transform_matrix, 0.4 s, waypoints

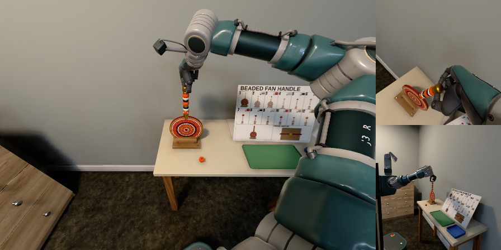R 558 -231 315, 0 1 -100, 98 -19 -1, 11, tips 17 28 106, 18 65 108, 6 44 66, -10 40 59, -21 40 54. Base. Head -25 42. Camera 128 -40 554, 67 -31 -67, -42 -91 0
matrix: 0.186 0.982 -0.004 0.558 0.982 -0.186 0.007 -0.231 0.007 -0.005 -1.000 0.315; gripper: 0.011; thumb: 0.017 0.028 0.106; index: 0.018 0.065 0.108; middle: 0.006 0.044 0.066; ring: -0.010 0.040 0.059; little: -0.021 0.040 0.054
base: 0.000 0.000 0.000
head: -0.437 0.732

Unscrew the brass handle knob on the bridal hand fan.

matrix: -0.621 0.784 0.000 0.560 0.784 0.621 -0.002 -0.231 -0.002 -0.001 -1.000 0.316; gripper: 0.000; thumb: 0.018 0.035 0.103; index: 0.019 0.057 0.104; middle: 0.006 0.045 0.063; ring: -0.010 0.041 0.056; little: -0.021 0.041 0.052
head: -0.435 0.733
